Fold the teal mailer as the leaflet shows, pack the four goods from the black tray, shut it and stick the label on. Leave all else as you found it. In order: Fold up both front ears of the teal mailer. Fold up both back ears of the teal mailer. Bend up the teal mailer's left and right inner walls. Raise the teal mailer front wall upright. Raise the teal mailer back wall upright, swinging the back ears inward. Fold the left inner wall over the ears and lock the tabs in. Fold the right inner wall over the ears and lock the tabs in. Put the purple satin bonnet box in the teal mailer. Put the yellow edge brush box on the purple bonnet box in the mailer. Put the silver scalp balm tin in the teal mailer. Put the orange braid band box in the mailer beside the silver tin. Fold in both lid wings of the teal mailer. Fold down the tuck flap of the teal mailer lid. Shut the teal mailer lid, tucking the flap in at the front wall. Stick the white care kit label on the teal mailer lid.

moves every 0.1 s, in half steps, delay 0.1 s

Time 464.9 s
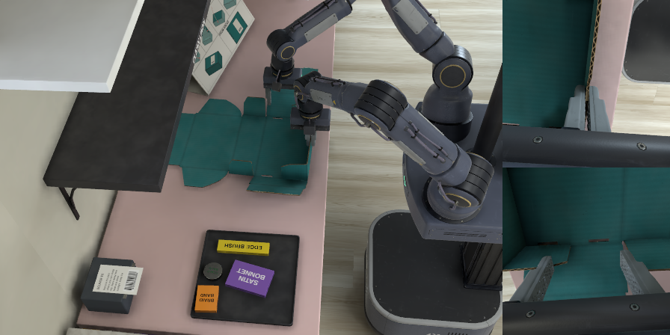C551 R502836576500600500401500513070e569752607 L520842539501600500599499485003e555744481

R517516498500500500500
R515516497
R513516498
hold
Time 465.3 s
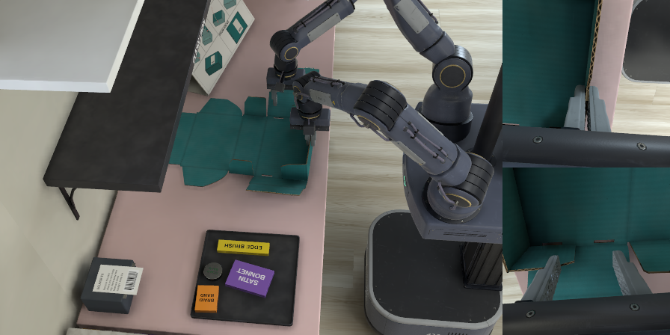C551 R504837575500600500401500513060e570751607 L520842538502600500599498485003e555744481

hold
R510482498500500500540
R507450499500500500540
R487438502500500500540
R465444507500500500540
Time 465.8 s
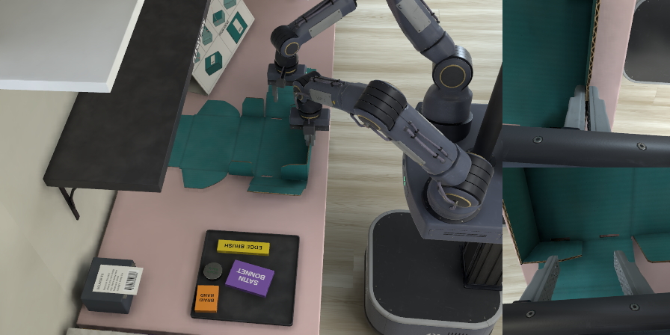C551 R504831575500600500401500513070e572749607 L520842539501600500599499486003e555744481

R457456509500500500527
R454456510
R458456512
R459458510
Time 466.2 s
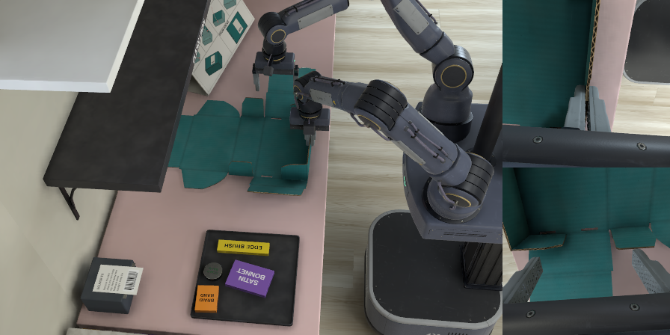C551 R495821577500600500401500513105e569751604 L520842539501600500599499486002e555744481

R477474506
R492490503
hold
hold
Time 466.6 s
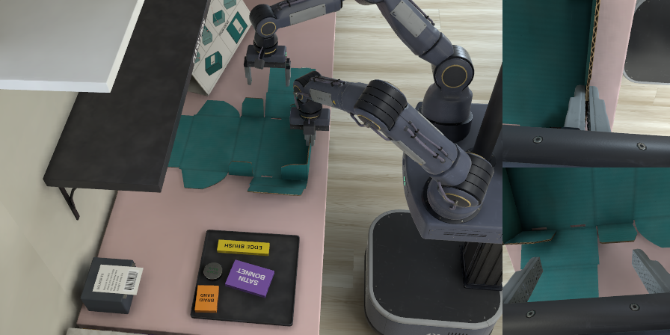C551 R491817579500600500401500514105e566753602 L520842539501600500599499486002e555744481

hold
hold
hold
R502500496
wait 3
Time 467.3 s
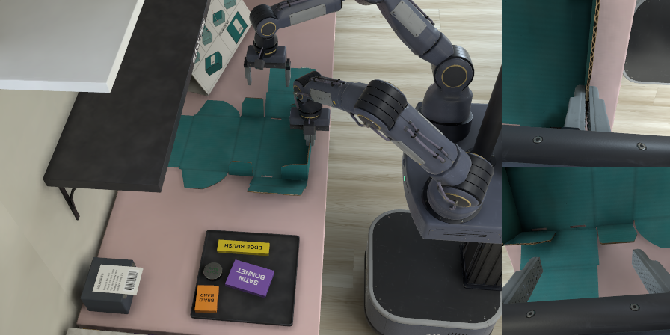C551 R491817578500600500401500514105e566753602 L520842539501600500599499486002e555744481

R487514502 L503504499500500500500
R471532508 L503504499500502500500
R456552511e455552495
R450564514
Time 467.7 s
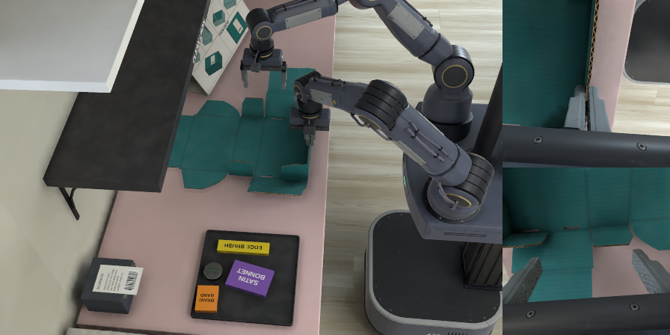C551 R487821579500600500401500513105e563755601 L520842539501600500599499486002e556744481

R460578513
R473584508
R489574503
R502558501
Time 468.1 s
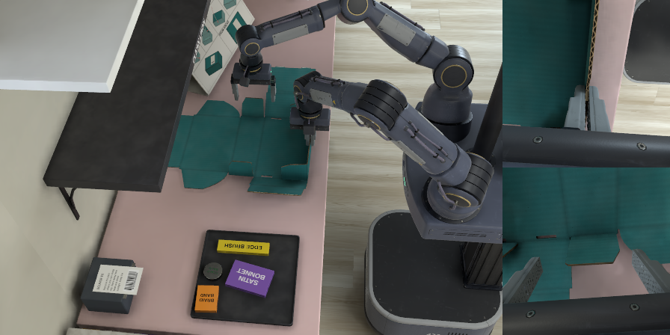C551 R479838581500600500401500513105e555767600 L520842539501600500599499486002e556744481

R514534498
R520508497
R523492494
R526486493
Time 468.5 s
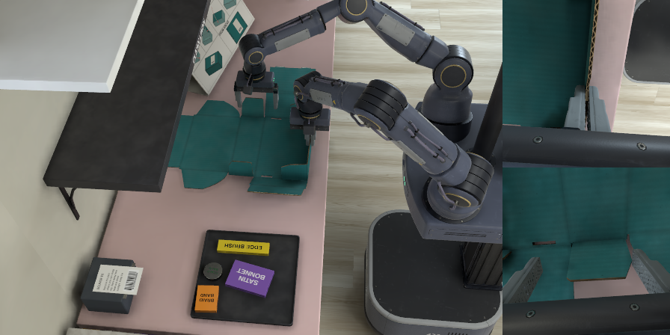C551 R481844581500600500401500514105e555768602 L520842539501600500599499486002e556744481

R530478491
R534474491
R540474489 L500504500500498500500
R544478489 L500504500500498500500
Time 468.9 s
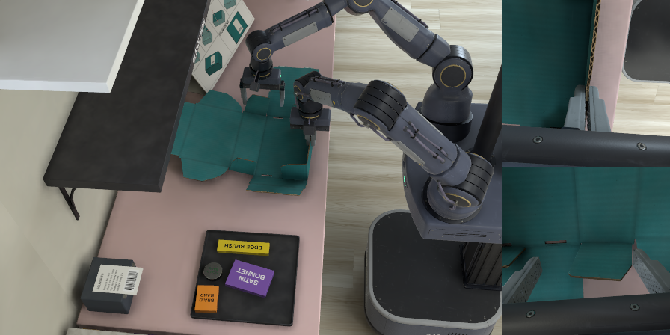C551 R486839580498600500401498514106e559762604 L520842539502600500599498484003e555744481

R545482487
R542486488499500497484
R531490492
R524494492501500498474
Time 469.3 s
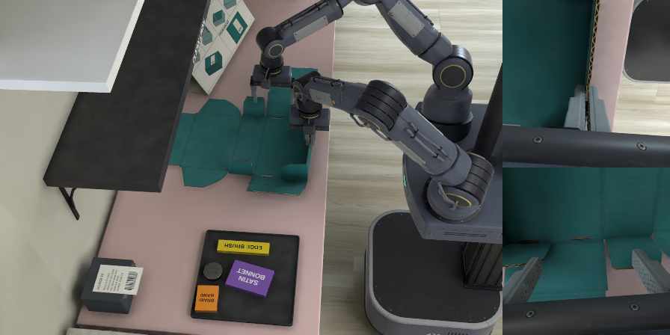C551 R495836578499600500401499514104e565756606 L520842539502600500599498485003e555744481

R523498491
R524500492
R527504492
R529506492
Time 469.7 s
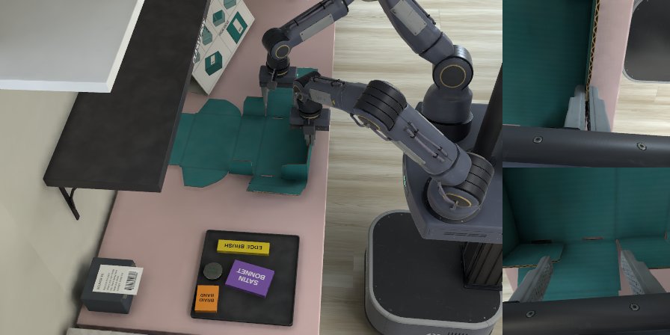C551 R499836577500600500401500514079e567753606 L520842539502600500599498484002e555744481

R529510492
R528510494498500499485
R526514493e506502510
R521518495e502506510
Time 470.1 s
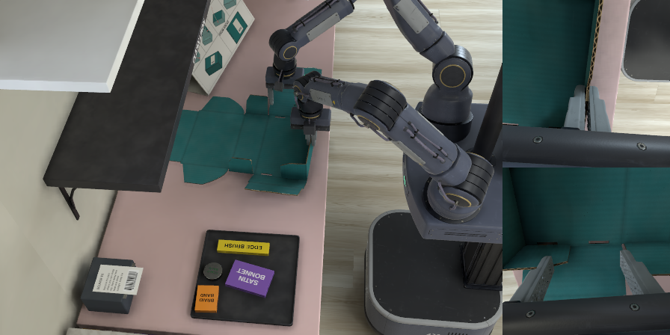C551 R503837576499600500401499514077e570751607 L521842539502600500599498483003e555744481

hold
hold
hold
hold
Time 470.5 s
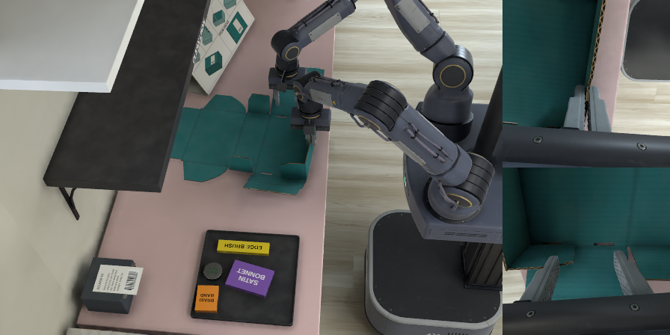C551 R506837576502600500401502513063e571751608 L521842539502600500599498483003e555744481

hold
R501494498500500504518
R493472501500500504540
R464456508500500504540
R431454520501500503538
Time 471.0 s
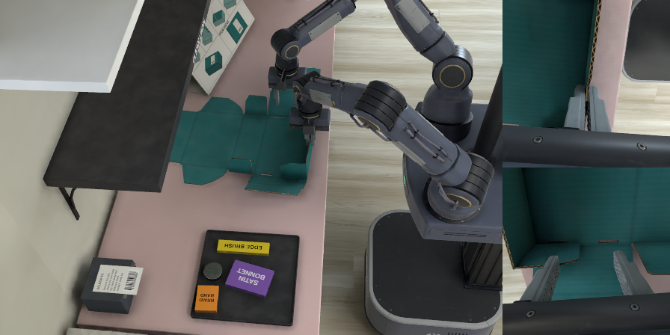C551 R505835576501600499401501513066e571751608 L520842539502600500599498484003e555744481

R407470523
R402490523
R413498520
R436500514
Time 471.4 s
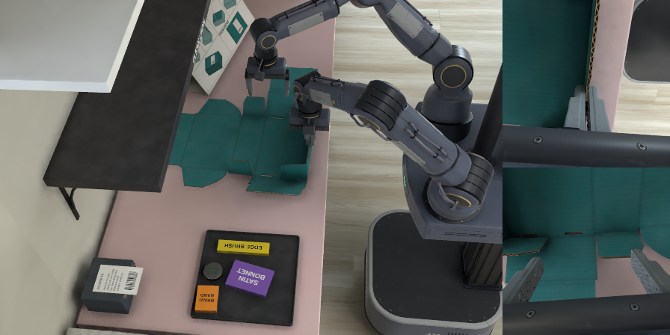C551 R488829580501600499401501513102e561758603 L520842539501600500599499484002e555744481

R465498507
R487500502
R500498500
hold
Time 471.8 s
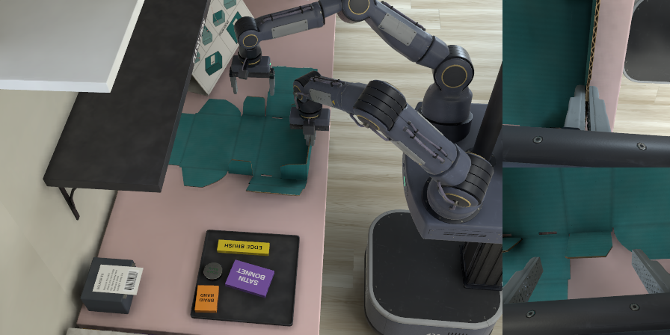C551 R479829582501600500401501513104e555765599 L520842539501600500599499484002e555744481

hold
hold
R504520500500502500500 L504506497
R506540501500504500500 L504508497
R508552502 L504512497
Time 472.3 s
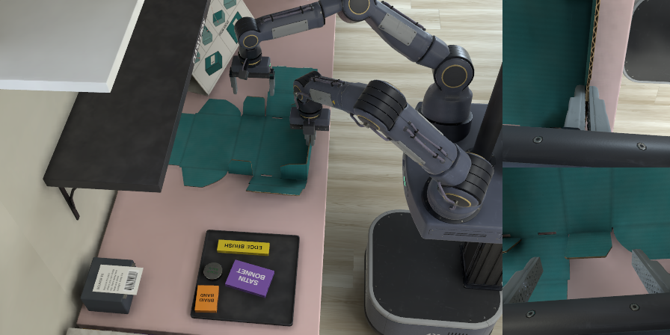C551 R479830582500600500401500514104e555765599 L520842539501600500599499484002e555744481

R508550502500504500500 L501514498
R508550502
R506546501
R510530498500502500500 L504516497
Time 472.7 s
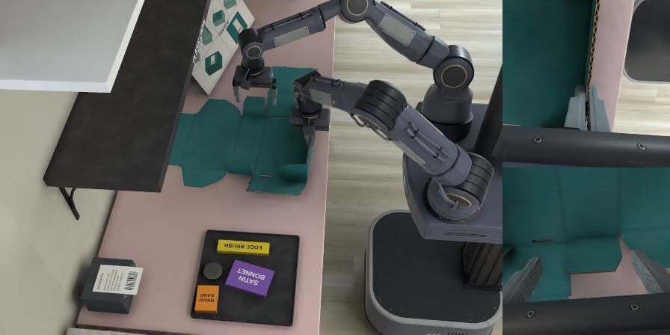C551 R480841582500600500401500516104e555767601 L520842539501600500599499484002e555744481

R516510499
R517494498
R515490497e511492510
R517488493e511492510
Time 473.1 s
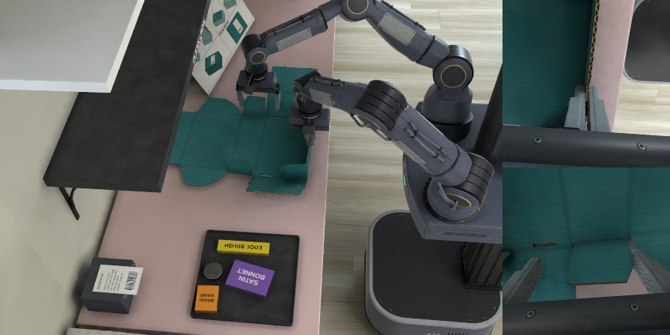C551 R482844583500600500402500517105e556767603 L520842539501600500599499484002e555744481

R519484494
R523482491
R524484492
R527486492
